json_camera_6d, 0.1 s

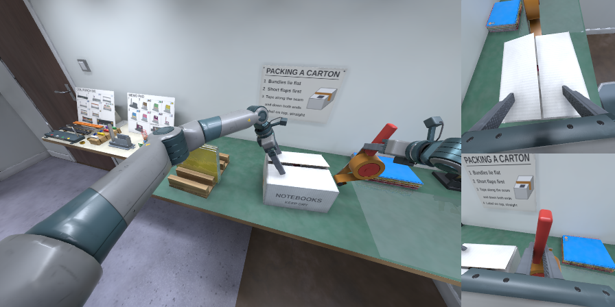R 557 -25 637, 7 -12 99, 98 21 -5, 22. L 229 36 746, 51 71 50, -12 63 -77, 127. Base. Camera 638, 0 -80 -59
{"right": {"position": [0.557, -0.025, 0.637], "rotation": [0.200, -0.971, -0.131, 0.977, 0.207, -0.046], "gripper": 0.022}, "left": {"position": [0.229, 0.036, 0.746], "rotation": [0.854, -0.328, -0.404, -0.123, 0.627, -0.769], "gripper": 0.127}, "base": [0.000, 0.000, 0.000]}

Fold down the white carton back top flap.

{"right": {"position": [0.557, -0.026, 0.637], "rotation": [0.199, -0.971, -0.131, 0.977, 0.206, -0.047], "gripper": 0.000}, "left": {"position": [0.230, 0.048, 0.750], "rotation": [0.857, -0.341, -0.387, -0.124, 0.593, -0.796], "gripper": 0.128}, "base": [0.000, 0.000, 0.000]}
